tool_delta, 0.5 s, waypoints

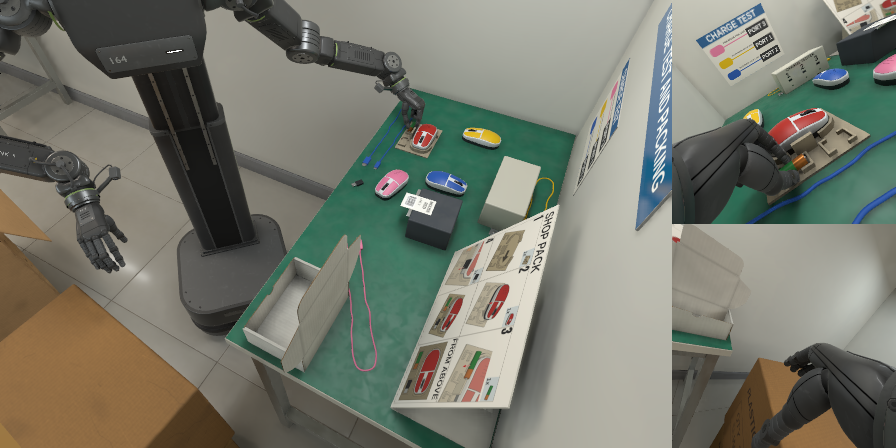R -474 738 519, 32 92 -21, 32 -32 -89, 81, tips 13 -10 103, 18 89 104, 3 90 105, -11 90 102, -24 88 86. L 239 858 1093, 4 95 -29, -86 18 48, 3, tips 14 -28 104, 13 -50 106, 5 -38 53, -9 -36 47, -18 -35 43. Base. Camera 1676, -1 78 62, 100 1 0

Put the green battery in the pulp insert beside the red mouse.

R500501500500500500500t500500500i500500500m500500500r500500500 L500500501500500500507t500506501i500495500m500500500r500500500l500500500
